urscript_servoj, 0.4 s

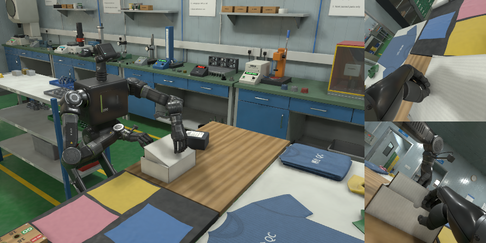R joints 40 28 -76 128 -38 -82 78, 449 -23 915, 72 13 -68, 68 4 73, 29, tips 15 25 124, 21 69 125, 5 68 125, -13 69 121, -28 72 109. L joints 79 15 -64 72 60 -76 16, 603 14 943, -8 6 -100, -82 57 10, 1, tips 14 -40 124, 21 -56 126, 4 -56 125, -12 -57 122, -28 -58 109. Torso joints 267. Base. Camera 1551 -1047 1659, -61 71 -36, 76 65 1
servoj([0.6957, 0.4951, -1.3231, 2.2276, -0.6597, -1.4246, 1.3544]) # right
rq_move(178) # right
set_thumb([0.015, 0.025, 0.124]) # right
set_index([0.021, 0.069, 0.125]) # right
set_middle([0.005, 0.068, 0.125]) # right
set_ring([-0.013, 0.069, 0.121]) # right
set_little([-0.028, 0.072, 0.109]) # right
servoj([1.3809, 0.2594, -1.1221, 1.2564, 1.0517, -1.3202, 0.2833]) # left
rq_move(253) # left
set_thumb([0.014, -0.040, 0.124]) # left
set_index([0.021, -0.056, 0.126]) # left
set_middle([0.004, -0.056, 0.125]) # left
set_ring([-0.012, -0.057, 0.122]) # left
set_little([-0.028, -0.058, 0.109]) # left
set_torso([0.267])
set_base([0.000, 0.000, 0.0000])

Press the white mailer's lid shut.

servoj([0.6772, 0.4983, -1.3302, 2.2712, -0.6786, -1.4547, 1.3330]) # right
rq_move(168) # right
set_thumb([0.015, 0.025, 0.125]) # right
set_middle([0.004, 0.075, 0.126]) # right
set_ring([-0.013, 0.070, 0.121]) # right
servoj([1.3633, 0.2713, -1.1276, 1.2975, 1.0439, -1.3257, 0.3112]) # left
rq_move(218) # left
set_thumb([0.021, -0.027, 0.127]) # left
set_base([0.000, 0.000, 0.0002])
